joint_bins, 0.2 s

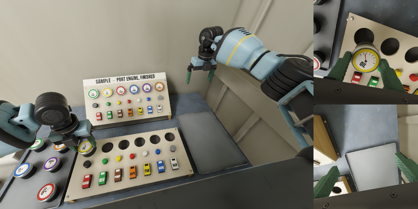R joints 104 35 -83 56 -93 98 21, 605 -342 1090, 1 0 -100, -1 -100 0, 110. L joints 83 50 -76 119 80 -96 72, 391 217 993, -1 0 -100, 9 -100 0, 57. Torso joints 501. Base. Head -11 44. Camera 117 -16 1430, 71 -14 -69, -20 -98 0

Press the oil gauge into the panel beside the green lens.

128 128 128 129 128 128 129 255 127 104 127 113 122 125 167 97 128 128 128 128 128 128
